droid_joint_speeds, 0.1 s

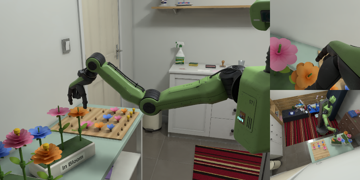R joints 63 26 68 -99 27, 668 -426 254, 4 7 -100, 70 -71 -3, 51, tips 15 1 124, 15 92 125, 7 43 74, -10 41 66. Torso joints 595. Base. Camera 578 628 643, -15 -94 -30, -99 16 -1

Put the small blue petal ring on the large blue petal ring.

[0.26, 0.00, -0.14, -0.08, -0.21, 0.46, 0.000, 0.000, 0.000, 0.000, 0.000, 0.000, 0.000, 0.000, 0.000, 0.000, 0.000, 0.000, 0.000, 0.000, 0.000, 0.00]
